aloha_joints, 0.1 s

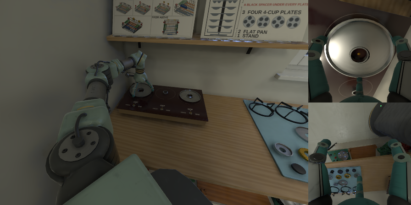R joints 123 65 -89 121 -114 139 98, 345 -319 303, 0 0 -100, 0 100 0, 142, tips 0 -82 147, 71 41 147, -71 41 147. L joints 87 73 -88 60 -129 103 33, 452 675 90, 3 11 -99, 21 97 12, 142, tips 0 87 143, 76 -43 142, -75 -44 142. Torso joints 375. Base. Head 50 40. Camera 79 66 559, 48 59 -65, 77 -64 0
[1.519, 1.267, -1.539, 1.041, -2.244, 1.803, 0.577, 1.00, 0.000, 0.087, 0.143, 0.076, -0.043, 0.142, -0.075, -0.044, 0.142, 2.148, 1.128, -1.554, 2.110, -1.992, 2.424, 1.711, 1.00, 0.000, -0.082, 0.147, 0.071, 0.041, 0.147, -0.071, 0.041, 0.147, 0.375, 0.000, 0.000, 0.000, 0.881, 0.700]

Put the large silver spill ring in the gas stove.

[1.505, 1.224, -1.536, 0.897, -2.174, 1.827, 0.460, 1.00, -0.002, 0.066, 0.149, 0.048, -0.027, 0.151, -0.044, -0.024, 0.150, 2.147, 1.127, -1.554, 2.109, -1.992, 2.424, 1.711, 1.00, 0.000, -0.082, 0.147, 0.071, 0.041, 0.147, -0.071, 0.041, 0.147, 0.375, 0.000, 0.000, 0.000, 0.881, 0.700]
